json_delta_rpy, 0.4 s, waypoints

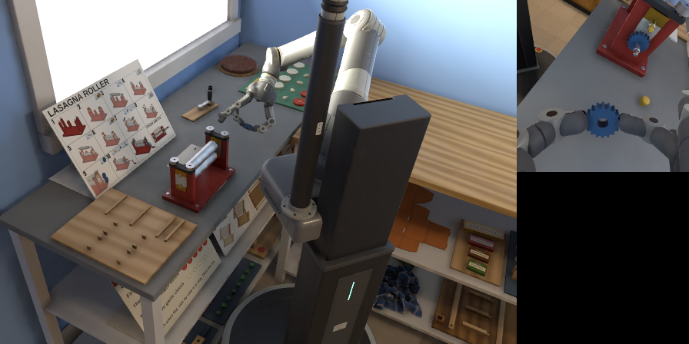R 492 67 936, -50 57 -65, 51 80 32, 32, tips 0 -29 158, 30 101 174, 0 27 160, -30 95 176. Base. Camera -829 659 1870, 71 -35 -62, -39 -92 8

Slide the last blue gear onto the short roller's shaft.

{"arm": {"position": {"x": -53.4, "y": 86.7, "z": 33.4}, "rotation": {"roll": 10.1, "pitch": 38.6, "yaw": -5.4}, "grip": 0.11, "thumb": {"thumb_x": 0.0, "thumb_y": 2.7, "thumb_z": -1.3}, "index": {"index_x": 0.0, "index_y": 6.3, "index_z": -4.8}, "middle": {"middle_x": 0.0, "middle_y": -6.0, "middle_z": -2.1}, "ring": {"ring_x": 0.0, "ring_y": -0.9, "ring_z": 0.4}}, "base": {"forward": 0.2, "left": 0.0, "turn_left": 0.0}}
